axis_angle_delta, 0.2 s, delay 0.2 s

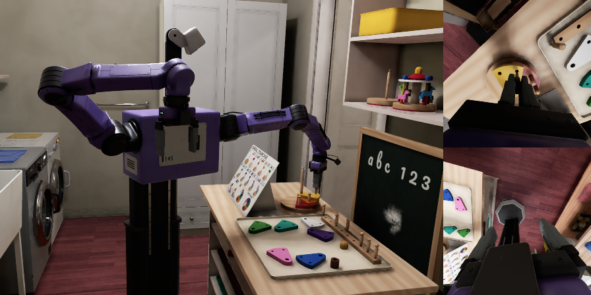R 386 -175 1259, 0 0 -100, 0 -100 0, 94. L 118 773 932, -1 -1 -100, 31 -95 1, 14. Base. Camera 1365 -740 1505, -79 58 -21, 59 81 3

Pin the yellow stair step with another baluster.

right position: 0.0 0.0 0.0
left position: 0.0 0.1 -0.6; rotation: 0.42 -0.81 -0.41 0.2; gripper: 0.0
base: 0.0 0.0 0.0
